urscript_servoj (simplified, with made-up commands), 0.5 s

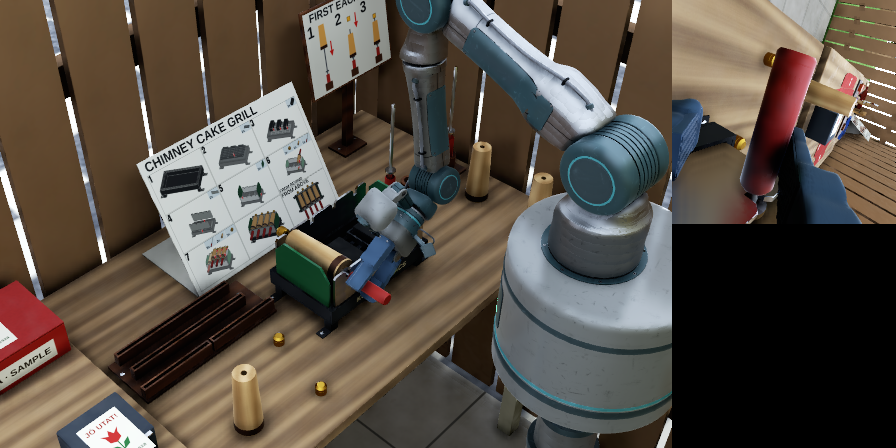R joints 25 63 127 -87 -61 77, 429 56 136, 32 81 -49, 16 46 87, 60. Torso joints 318. Base. Camera -3 1202 1325, 29 -70 -65, -92 -38 0
servoj([0.4286, 1.1061, 2.2193, -1.5247, -1.0628, 1.3462])
rq_move(86)
set_torso([0.318])
set_base([0.000, 0.000, 0.0000])

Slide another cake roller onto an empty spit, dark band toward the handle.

servoj([0.5378, 1.0388, 2.2577, -1.6486, -1.0449, 1.3795])
